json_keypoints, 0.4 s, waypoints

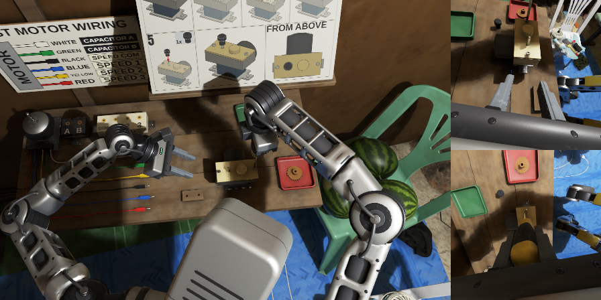R 482 -41 1010, 1 -2 -100, -91 -42 0, 29. L 441 131 888, 10 -73 -68, -99 -13 0, 40. Base. Camera 77 -43 1860, 40 8 -91, 20 -98 0
{"right": {"points": [480.7, -38.7, 1130.4, 504.2, -30.3, 1010.5, 460.0, -51.0, 1010.3]}, "left": {"points": [429.7, 218.7, 969.5, 411.4, 127.6, 887.9, 470.8, 135.2, 888.0]}, "base": [0.0, 0.0, 0.000]}

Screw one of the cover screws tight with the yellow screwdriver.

{"right": {"points": [480.5, -39.9, 1136.4, 497.7, -29.8, 1016.5, 467.0, -53.4, 1016.4]}, "left": {"points": [430.3, 218.8, 969.2, 412.0, 127.7, 887.6, 471.3, 135.3, 887.7]}, "base": [-0.1, 0.0, 0.000]}
